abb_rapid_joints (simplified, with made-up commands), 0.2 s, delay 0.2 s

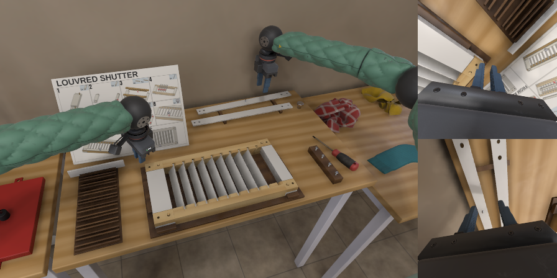R joints 99 35 -103 65 -80 86 117, 997 -308 108, 0 1 -100, -100 -3 0, 47. L joints 113 48 -117 113 89 -75 1, 751 238 95, 17 9 -98, 87 46 19, 14. Torso joints 598. Base. Camera 139 193 736, 68 -21 -70, -29 -96 1
T_ROB_R: MoveAbsJ [98.9,34.6,-102.6,64.8,-80.0,85.9,117.3], v10, fine, tool0;
T_ROB_R: g_MoveTo 46.8;
T_ROB_L: MoveAbsJ [113.3,48.1,-117.2,113.4,89.0,-75.2,1.0], v10, fine, tool0;
T_ROB_L: g_MoveTo 13.9;
Set_torso [598.3];
Set_base [0.0,0.0,0.0];

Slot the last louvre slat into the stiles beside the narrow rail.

T_ROB_R: MoveAbsJ [98.9,34.6,-102.6,64.8,-80.1,85.9,117.3], v10, fine, tool0;
T_ROB_L: MoveAbsJ [112.5,54.5,-116.8,106.1,95.0,-76.1,-27.8], v300, fine, tool0;
